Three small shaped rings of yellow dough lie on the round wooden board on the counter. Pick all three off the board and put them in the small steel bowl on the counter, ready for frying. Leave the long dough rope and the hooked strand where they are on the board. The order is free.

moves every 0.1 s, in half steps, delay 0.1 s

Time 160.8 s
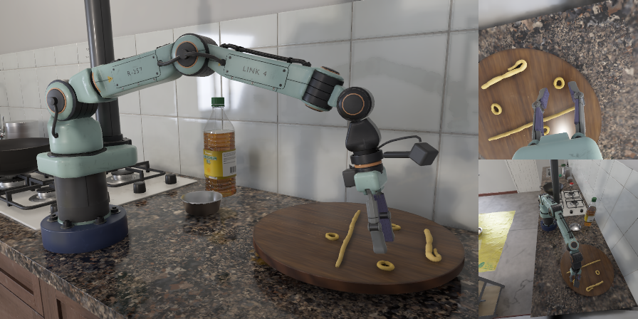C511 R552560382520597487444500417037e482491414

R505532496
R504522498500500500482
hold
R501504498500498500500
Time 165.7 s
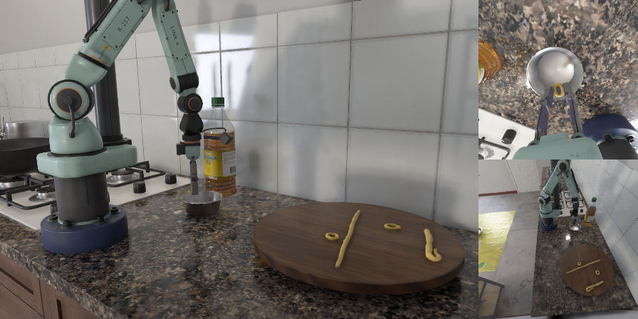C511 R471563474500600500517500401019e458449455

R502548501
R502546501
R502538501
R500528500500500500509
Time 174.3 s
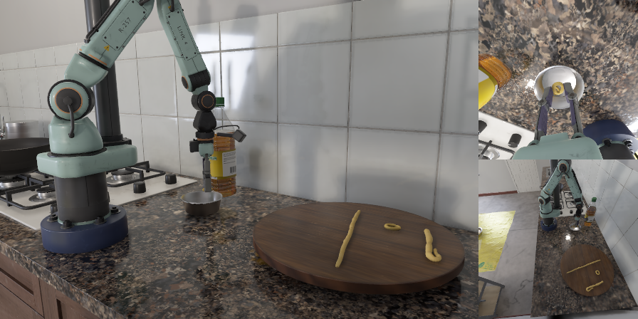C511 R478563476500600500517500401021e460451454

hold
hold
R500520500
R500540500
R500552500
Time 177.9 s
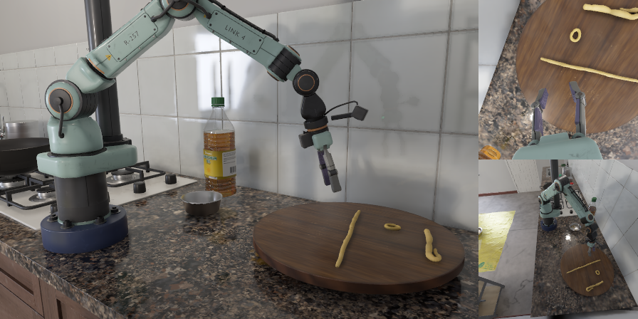C511 R547550431528596501506500400040e476466433

R595524439501504487500
R572532454501504489500
R551534471
R526526487
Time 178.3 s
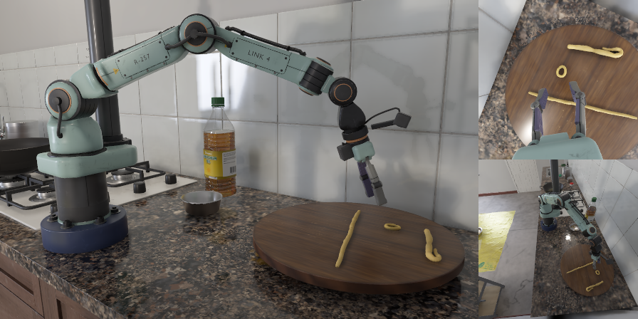C511 R563554420534594501504500400040e483482428

hold
hold
hold
hold
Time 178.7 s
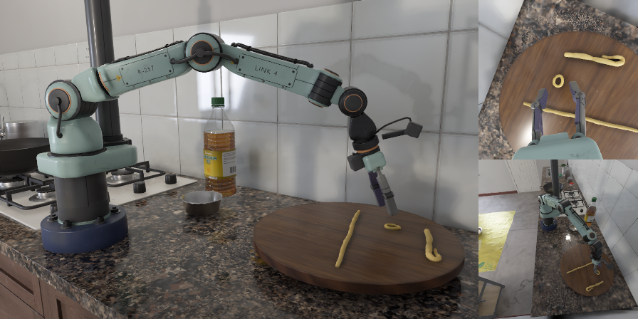C511 R566558418535593501503500400040e485488427

R507514500
R513530501500502500500
R515540502
R515540502
R512532500500502500500
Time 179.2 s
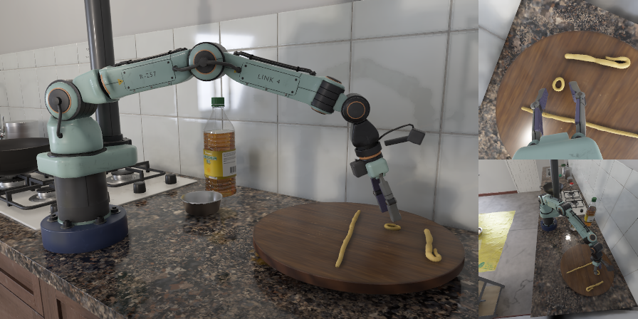C511 R568561419536593501503500400040e487493428

R507522500501502498482
R504510500500500500500
R502504501498498499500
hold
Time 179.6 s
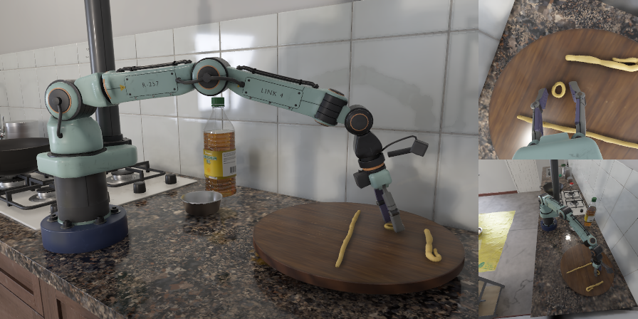C511 R570566419536593501502501400038e488498428

R500500500
hold
hold
hold
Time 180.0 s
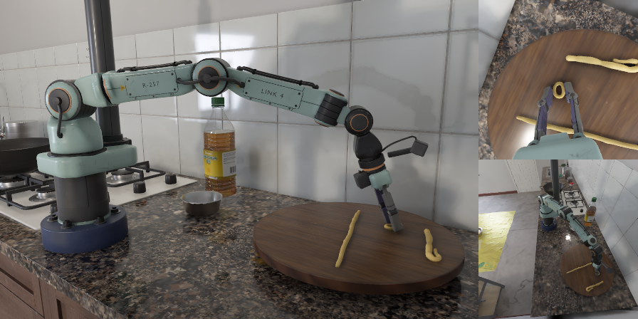C511 R570566419536593501503500400022e488499428

R497482501
R495464501
R487450506
R481448510
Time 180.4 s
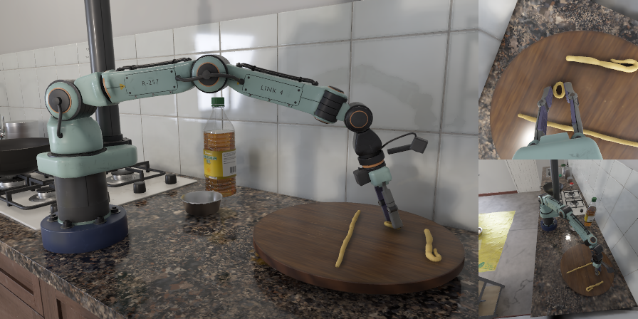C511 R570563419536593501503500400022e487496428

R483464509
R490482506
hold
hold
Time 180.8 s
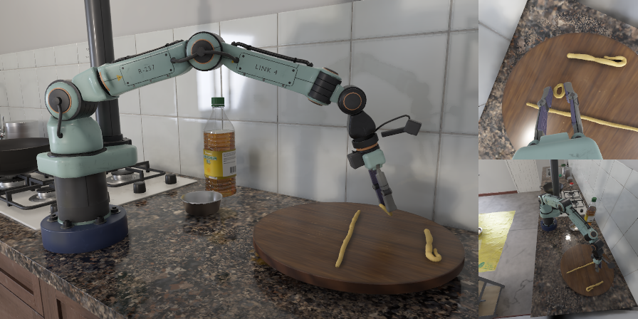C511 R567557420536593501503500400022e485487428

hold
R500500500
hold
hold
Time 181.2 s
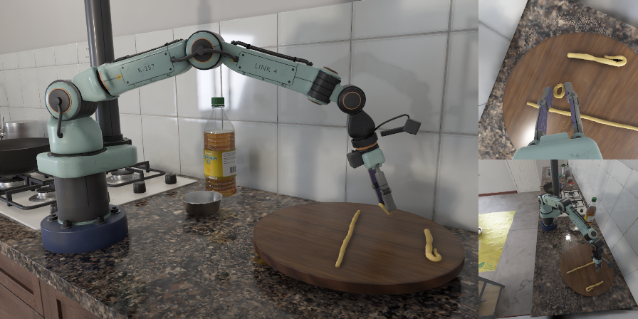C511 R567556420536593501503500400022e485487429

hold
hold
hold
R500504493500500500518
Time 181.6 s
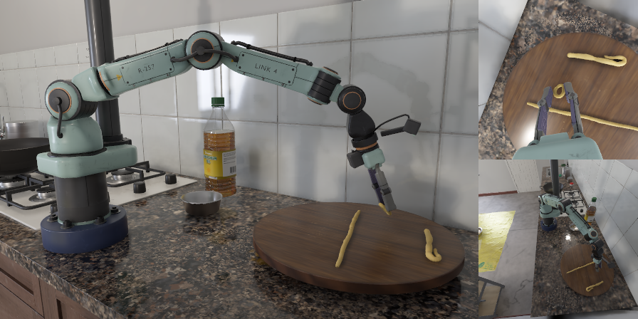C511 R567556420536593501503500400022e485487429

R498506487
hold
hold
hold
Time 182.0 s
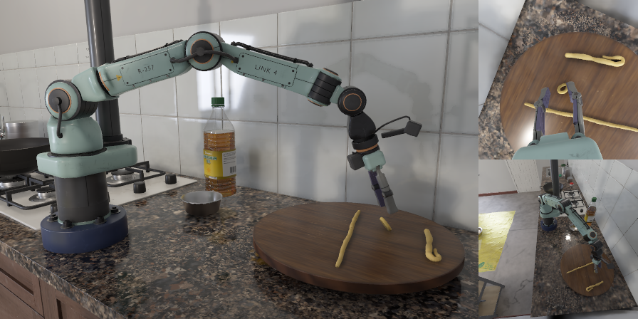C511 R567557419536593501503500400039e485487428

hold
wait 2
R490500497500506507500
R482500495501512514500
R476500493501516519500
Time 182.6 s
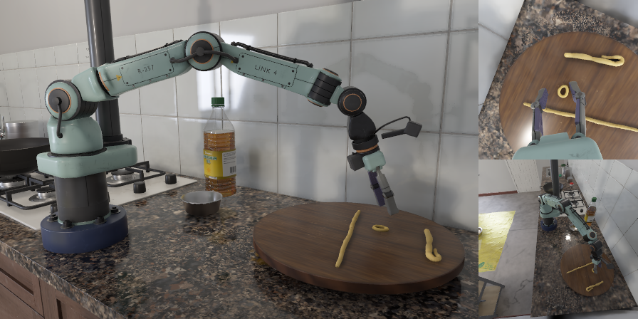C511 R566557418535594500502500400040e485487428

R477498496501514519500
R483498497
R492498498500504507500
hold
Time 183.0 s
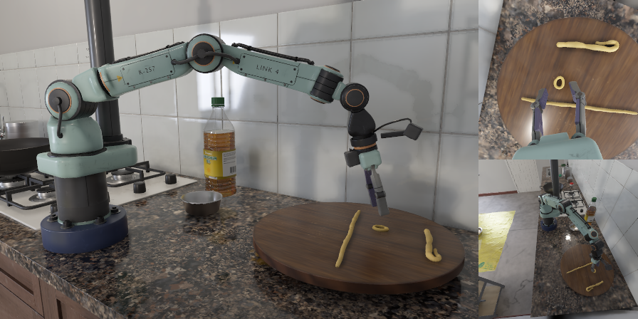C511 R562557418525597498494500400040e486488428

hold
hold
R504516500500502500500
R507532500
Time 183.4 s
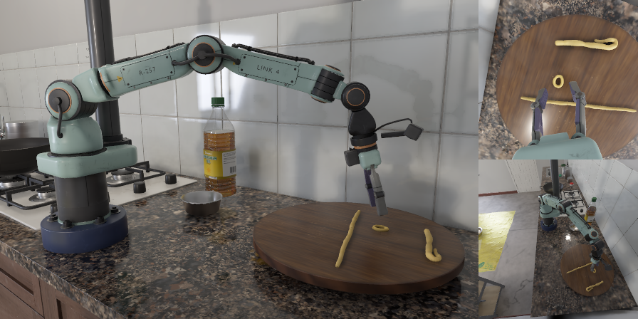C511 R562557417524597498493500400040e486489428

R509544500
R510540499501502498500
R507532500
R505522499500502500481
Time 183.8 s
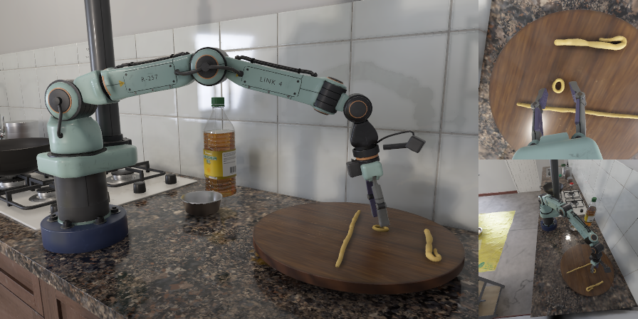C511 R564563417524597498492500400040e487495428

R504512500500498500500
hold
hold
hold
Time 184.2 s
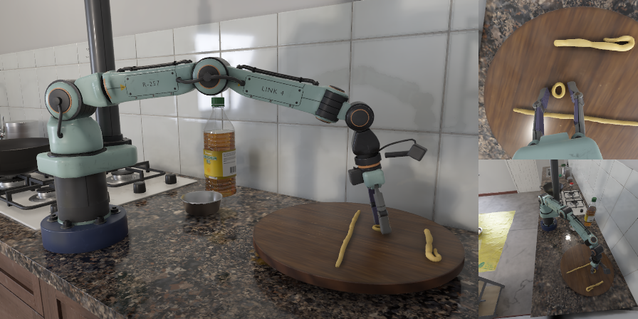C511 R564566417524597498492500400027e488498428

hold
R497484501
R495466501
R487450506
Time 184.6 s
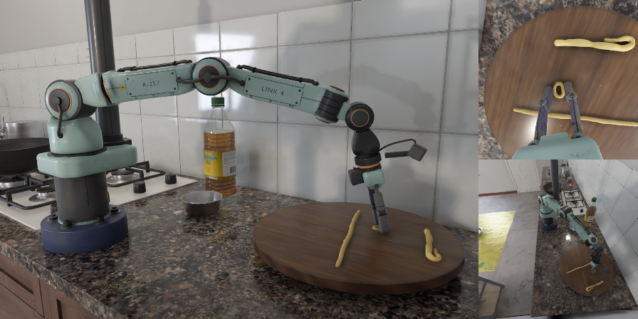C511 R564565417524597499493500400021e488498428

R481448510
R482462511
hold
hold
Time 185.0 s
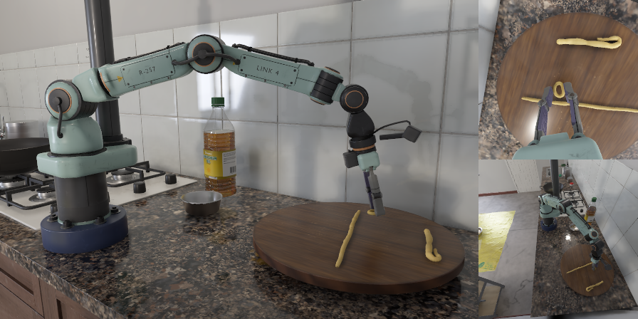C511 R562557419524597499493500400021e486487429

hold
hold
R477494517499498502500
R448490535500496504500
R417486556499492506500
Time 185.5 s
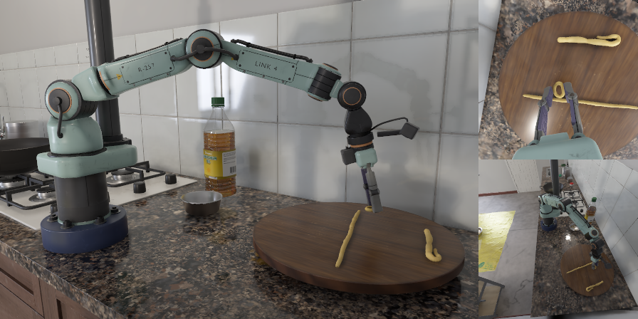C511 R560557419524597499493500400021e485485429

R400484567500492509500
R391484574500490509500
R387486576499490511500
R386488575499492511500
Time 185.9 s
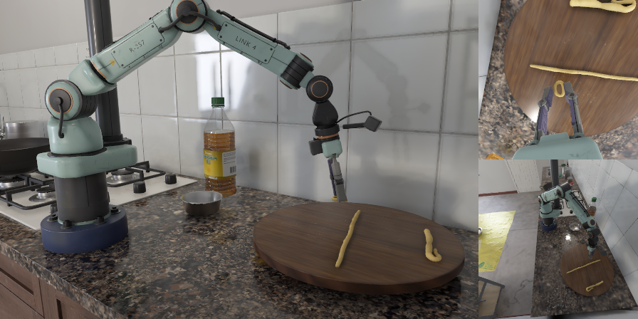C511 R545554430520598499498499400021e477468434

R386490575500492512500
R386492575500492512500
R387494576500490512500
R387496576501490510500
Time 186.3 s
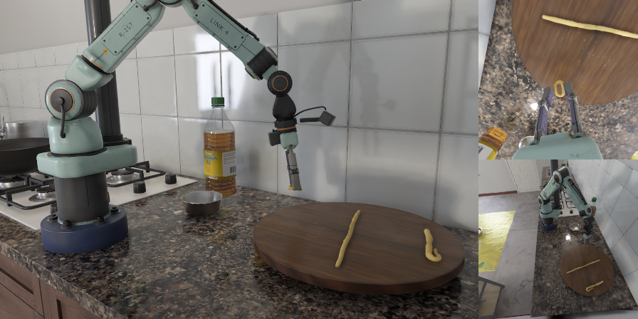C511 R525552443515599499503499400021e468456439

R387500576501492510500
R387504576499492511500
R387508576499492511500
R388514574500490509500
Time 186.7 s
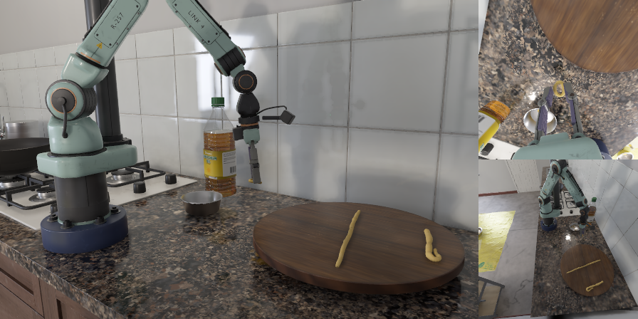C511 R505551456509600500508499400021e459449443

R389522573501490510500
R395532571501490510500
R406542564500492509500
R429548547500494507500e518520540
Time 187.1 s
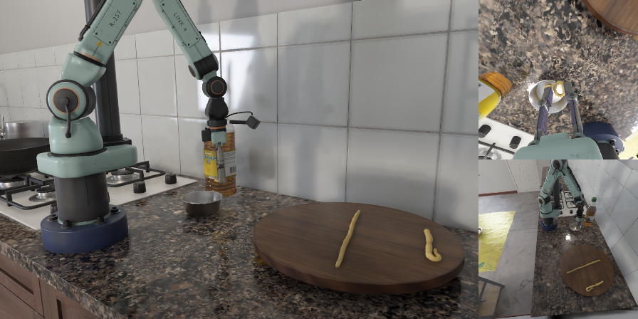C511 R486555469504600500514499401021e455447449

R456546528
R480532514
hold
R499504502499500502500
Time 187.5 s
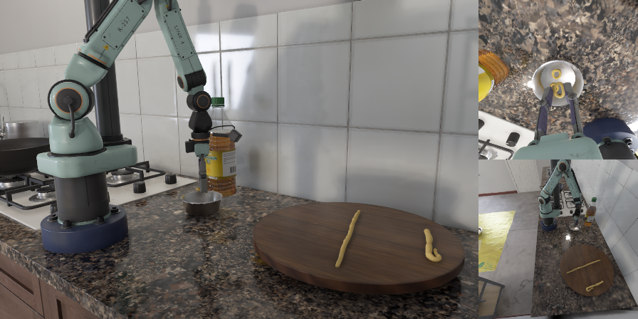C511 R476563475501600500517500401021e459450455

hold
hold
hold
R501516498
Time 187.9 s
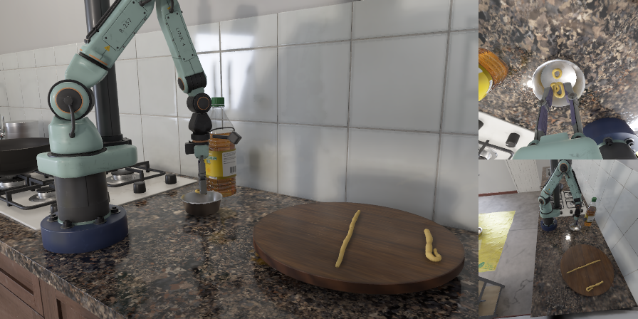C511 R476563475500600500517500401021e459450455

R501532498
R500540500
R500538500
R500532500
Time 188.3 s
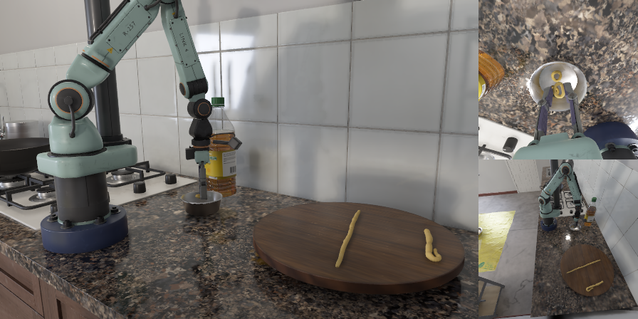C511 R476567475500600500517500401021e463454456

R500526500501500498516
R500518500
hold
hold
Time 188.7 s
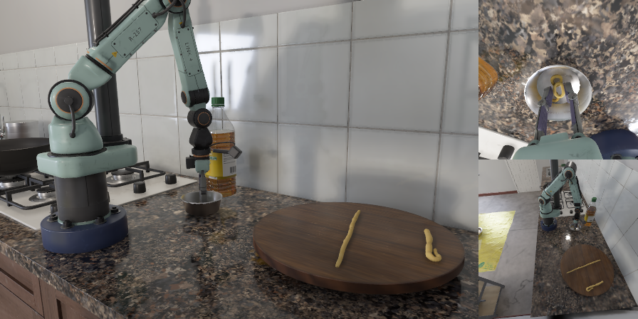C511 R476572475500600500517500401025e466457458

hold
hold
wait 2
R500474500
R500446500
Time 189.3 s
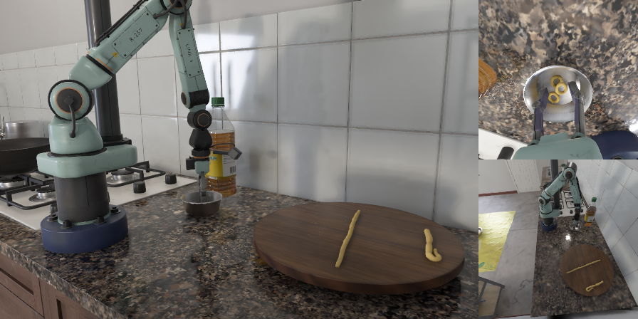C511 R476573475501600500517500401037e466458458

R501416498
R504402493
R511398476
R518404460499500502540
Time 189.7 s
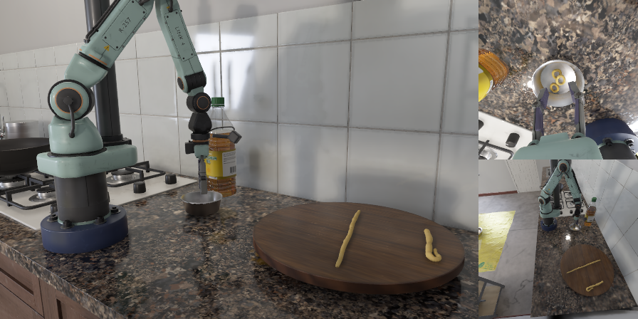C511 R476560475501600500517500401037e457449454

R523422448499500502540
R522442450500500500540
R515468465500500500540
R508486482500500500536
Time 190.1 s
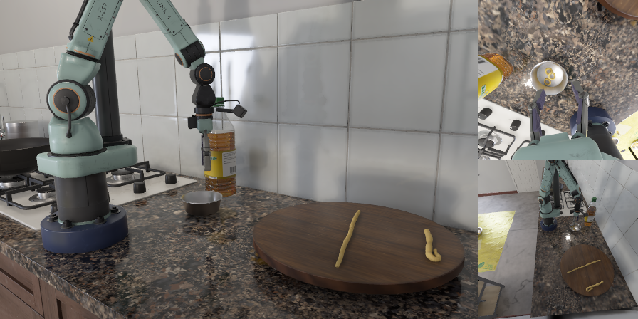C511 R480546467500600500517500401056e445441447

hold
hold
hold
hold
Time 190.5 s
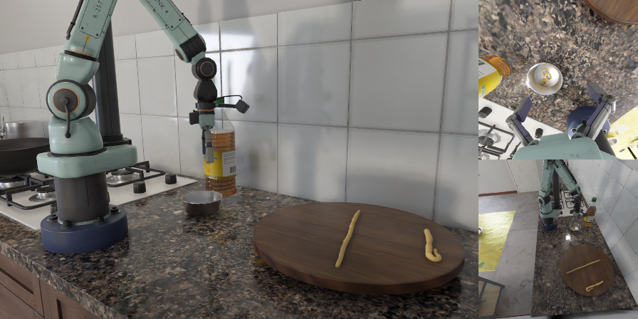C511 R481544465500600500517500401092e443440446

hold
hold
hold
hold
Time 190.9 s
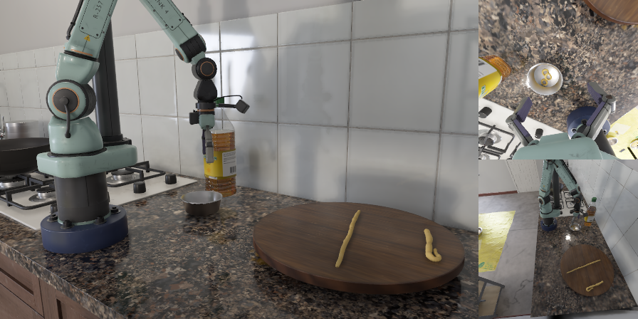C511 R481544465500600500517500401092e443440446

hold
hold
hold
hold
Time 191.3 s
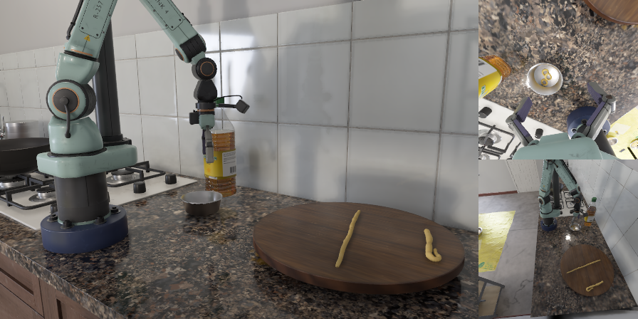C511 R481544465500600500517500401092e443440446

done
